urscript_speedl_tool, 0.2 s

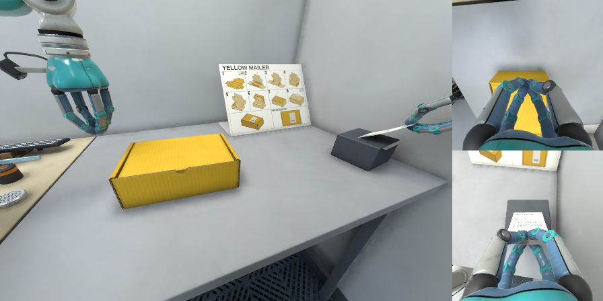R 456 127 368, -35 67 66, 84 53 -9, 1, tips 0 -7 121, 7 0 121, 0 7 121, -8 0 120. L -271 116 313, -3 100 -1, -87 -2 49, 0, tips 0 7 123, 8 0 124, 0 -7 123, -7 0 124. Base. Head 0 29. Camera 1084, 0 48 88, 100 0 0

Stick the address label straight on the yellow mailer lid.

speedl(in_tool([0.095, -0.097, -0.084, 0.00, 0.00, 0.00]), a=5) # right
rq_move(255) # right
set_thumb([0.000, 0.000, 0.000]) # right
set_index([0.000, 0.000, 0.000]) # right
set_middle([0.000, 0.000, 0.000]) # right
set_ring([0.000, 0.000, 0.000]) # right
speedl(in_tool([0.000, 0.000, 0.000, 0.00, 0.00, 0.00]), a=5) # left
rq_move(255) # left
set_thumb([0.000, 0.000, 0.000]) # left
set_index([0.000, 0.000, 0.000]) # left
set_middle([0.000, 0.000, 0.000]) # left
set_ring([0.000, 0.000, 0.000]) # left
set_base([0.000, 0.000, 0.00])
set_head([0.00, 0.00])
